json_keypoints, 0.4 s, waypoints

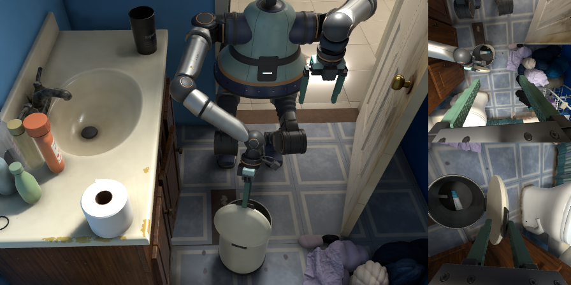R 567 -102 513, 47 -10 -87, 83 -28 48, 32. L 496 79 924, 0 0 -100, 0 100 0, 80. Camera 1294 -235 1658, -66 2 -75, 3 100 0
{"right": {"points": [510.1, -90.1, 617.7, 545.4, -95.1, 500.3, 588.4, -109.7, 525.2]}, "left": {"points": [495.9, 79.1, 1044.2, 495.8, 129.1, 924.2, 495.9, 29.1, 924.3]}}

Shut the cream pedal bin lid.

{"right": {"points": [438.3, -57.9, 576.4, 477.2, -71.7, 459.4, 526.7, -88.3, 494.9]}, "left": {"points": [495.9, 79.1, 1044.2, 495.8, 129.1, 924.2, 495.9, 29.1, 924.2]}}
